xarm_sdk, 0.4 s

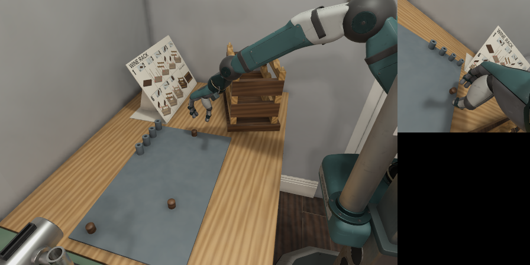R 277 606 886, 0 -1 -100, 36 93 -1, 40, tips 15 20 125, 21 74 126, 4 74 125. Base. Camera -490 408 1403, 77 21 -60, 24 -97 -3
arm.set_servo_cartesian([277.1, 606.5, 886.0, -179.5, 0.0, 159.0])
arm.set_gripper_position(350)
arm.move_thumb(14.8, 19.6, 124.8)
arm.move_index(21.1, 74.3, 125.6)
arm.move_middle(4.1, 74.1, 125.2)
base.move(0.0, 0.0, 0.0)

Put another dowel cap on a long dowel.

arm.set_servo_cartesian([307.0, 646.2, 838.4, -180.0, -0.2, 158.0])
arm.set_gripper_position(354)
arm.move_thumb(14.9, 19.4, 124.8)
arm.move_index(21.1, 74.8, 125.6)
base.move(-0.2, 0.0, 0.0)
